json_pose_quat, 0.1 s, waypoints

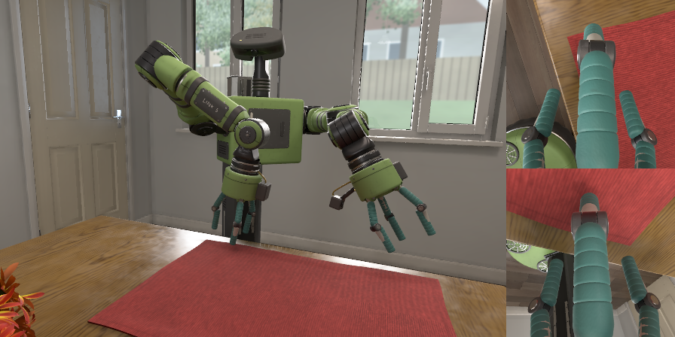R 436 -242 784, -14 -14 -98, 28 -95 10, 72. L 691 9 830, 48 26 -84, 78 -57 27, 72. Camera 1087 -477 1042, -90 40 -16, 40 92 2
{"right": {"position": [0.436, -0.242, 0.784], "rotation": [0.062, 0.985, 0.138, -0.080], "gripper": 0.072}, "left": {"position": [0.691, 0.009, 0.830], "rotation": [0.004, 0.838, 0.465, 0.286], "gripper": 0.072}}

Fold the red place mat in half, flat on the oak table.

{"right": {"rotation": [0.060, 0.985, 0.139, -0.078]}, "left": {"position": [0.691, 0.009, 0.808], "rotation": [0.005, 0.840, 0.462, 0.286]}}
